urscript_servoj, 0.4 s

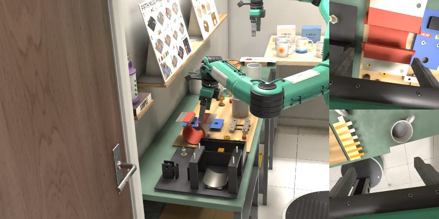R joints 137 64 -120 104 112 -98 37, 517 -398 306, 0 0 -100, 0 -100 0, 110. L joints 90 61 -87 111 82 -87 54, 579 328 138, 19 3 -98, 9 -100 -1, 110. Torso joints 564. Base. Camera 70 1851 849, 38 -84 -39, -92 -38 -7
servoj([2.3955, 1.1103, -2.1009, 1.8194, 1.9545, -1.7071, 0.6407]) # right
rq_move(0) # right
servoj([1.5703, 1.0659, -1.5147, 1.9296, 1.4265, -1.5208, 0.9496]) # left
rq_move(0) # left
set_torso([0.564])
set_base([0.000, 0.000, 0.0000])

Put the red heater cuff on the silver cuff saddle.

servoj([1.5662, 1.0450, -1.5114, 1.9239, 1.4099, -1.5123, 0.9689]) # left
set_base([0.000, 0.000, -0.0003])
